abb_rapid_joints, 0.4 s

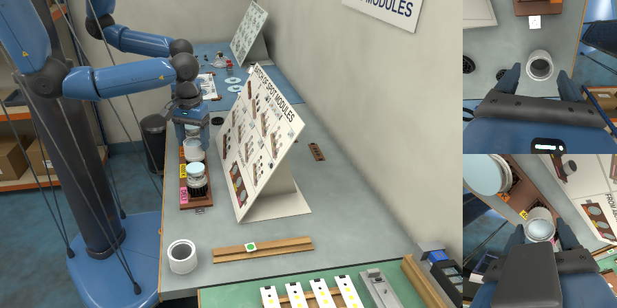R joints -33 2 93 0 -95 -54, 390 -16 104, 0 0 -100, 100 -5 0, 66. L joints -3 -27 113 0 -85 108, 259 208 74, 0 0 -100, -96 -27 0, 74. Torso joints 835. Base. Camera 798 -732 605, -31 77 -56, 93 35 -4
T_ROB_R: MoveAbsJ [-32.8,1.8,93.0,0.0,-94.7,-54.3], vmax, fine, tool0;
T_ROB_R: g_MoveTo 66.4;
T_ROB_L: MoveAbsJ [-2.5,-27.4,112.7,-0.1,-85.3,107.9], vmax, fine, tool0;
T_ROB_L: g_MoveTo 74.3;
Set_torso [835.1];
Set_base [0.0,0.0,0.0];

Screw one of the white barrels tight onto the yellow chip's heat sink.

T_ROB_R: MoveAbsJ [-32.8,1.9,92.8,0.1,-94.7,-104.7], vmax, fine, tool0;
Set_base [0.1,0.0,0.0];
